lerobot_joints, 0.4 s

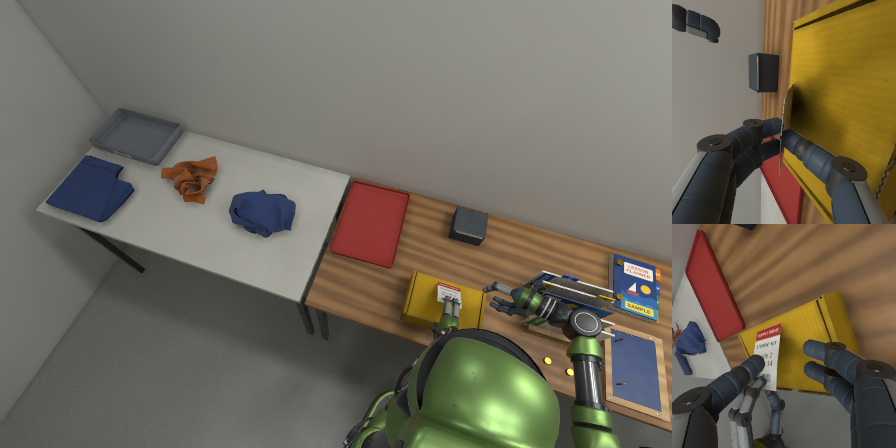R joints -21 10 81 76 -65 96, 514 127 185, 5 61 -79, -8 -79 -61, 36, tips 0 -27 146, 12 26 146, -12 26 147. L joints -11 -28 115 -11 -68 27, 433 225 147, 86 21 -47, -46 -9 -88, 0, tips 0 5 145, 12 -9 146, -12 -8 147. Torso joints 755. Base. Camera -17 338 1228, 40 28 -87, 56 -83 -1
{"right_j1.pos": -20.6, "right_j2.pos": 9.7, "right_j3.pos": 80.6, "right_j4.pos": 76.4, "right_j5.pos": -64.8, "right_j6.pos": 96.4, "right_grip.pos": 29, "right_thumb_x.pos": 0.0, "right_thumb_y.pos": -27.3, "right_thumb_z.pos": 145.7, "right_index_x.pos": 11.5, "right_index_y.pos": 26.1, "right_index_z.pos": 146.5, "right_middle_x.pos": -11.5, "right_middle_y.pos": 26.1, "right_middle_z.pos": 146.8, "left_j1.pos": -11.2, "left_j2.pos": -28.2, "left_j3.pos": 115.4, "left_j4.pos": -10.8, "left_j5.pos": -67.8, "left_j6.pos": 26.8, "left_grip.pos": 0, "left_thumb_x.pos": 0.0, "left_thumb_y.pos": 5.1, "left_thumb_z.pos": 145.2, "left_index_x.pos": 11.5, "left_index_y.pos": -9.0, "left_index_z.pos": 146.0, "left_middle_x.pos": -11.5, "left_middle_y.pos": -8.4, "left_middle_z.pos": 146.7, "t1.pos": 755.4, "forward.pos": 0.0, "left.pos": 0.0, "turn_left.pos": 0.0}

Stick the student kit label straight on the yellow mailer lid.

{"right_j1.pos": -31.5, "right_j2.pos": 14.3, "right_j3.pos": 70.2, "right_j4.pos": 79.1, "right_j5.pos": -52.8, "right_j6.pos": 92.3, "right_grip.pos": 29, "right_thumb_x.pos": 0.0, "right_thumb_y.pos": -26.7, "right_thumb_z.pos": 145.6, "right_index_x.pos": 11.5, "right_index_y.pos": 26.2, "right_index_z.pos": 146.4, "right_middle_x.pos": -11.5, "right_middle_y.pos": 25.6, "right_middle_z.pos": 146.7, "left_j1.pos": -13.3, "left_j2.pos": -29.5, "left_j3.pos": 110.8, "left_j4.pos": -12.1, "left_j5.pos": -62.3, "left_j6.pos": 30.3, "left_grip.pos": 0, "left_thumb_x.pos": 0.0, "left_thumb_y.pos": 1.1, "left_thumb_z.pos": 143.7, "left_index_x.pos": 11.5, "left_index_y.pos": -4.3, "left_index_z.pos": 144.1, "left_middle_x.pos": -11.5, "left_middle_y.pos": -3.3, "left_middle_z.pos": 144.7, "t1.pos": 755.4, "forward.pos": 0.1, "left.pos": -0.1, "turn_left.pos": 0.0}
